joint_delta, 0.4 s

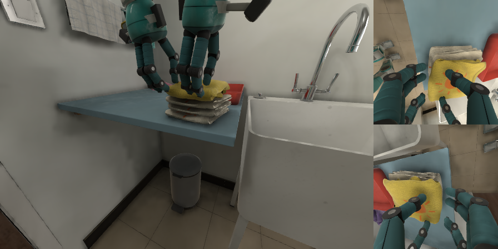R joints 118 32 -76 102 82 -85 -69, 464 79 100, 32 9 -94, -92 26 -29, 36, tips 0 -27 146, 12 26 147, -12 26 147. L joints 157 -16 142 117 -90 -75 104, 490 168 101, 24 -23 -94, 93 -22 29, 37, tips 0 27 145, 12 -26 147, -12 -27 147. Torso joints 432. Base. Head 17 23. Camera 192 27 123, 88 27 -39, 29 -96 0

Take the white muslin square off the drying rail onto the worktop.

R530512541464563469455499t500500500i500500500m500501500 L537517469458415458565499t500500500i500500500m500500500
